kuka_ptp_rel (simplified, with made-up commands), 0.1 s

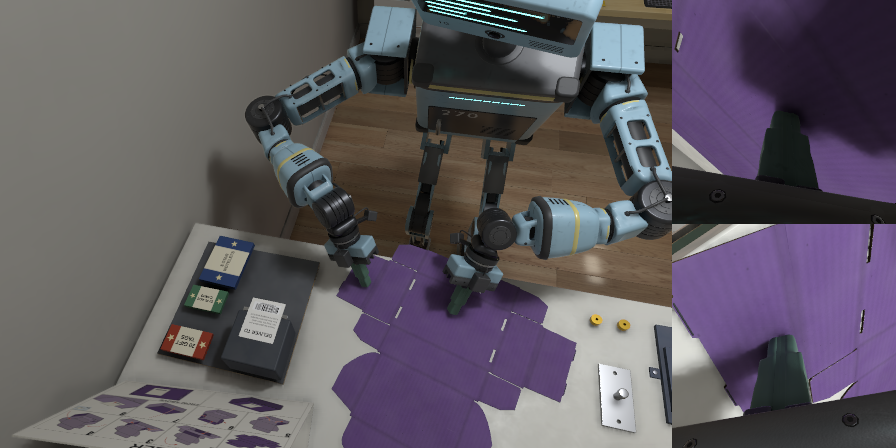R joints 105 54 -80 106 -101 59 -114, 571 -205 838, 34 39 -86, 18 87 46, 0. L joints 112 22 -91 100 -133 67 -73, 595 5 839, 56 -24 -79, -22 88 -42, 0. Torso joints 349. Base. Camera 1036 -83 1812, -52 -20 -83, -24 97 -7

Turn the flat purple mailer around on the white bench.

R: PTP_REL {A1 -0.25, A2 0.76, A3 0.19, A4 0.42, A5 1.20, A6 -0.17, A7 -2.31}
L: PTP_REL {A1 -0.18, A2 -0.47, A3 -0.17, A4 1.83, A5 -1.15, A6 2.37, A7 2.92}
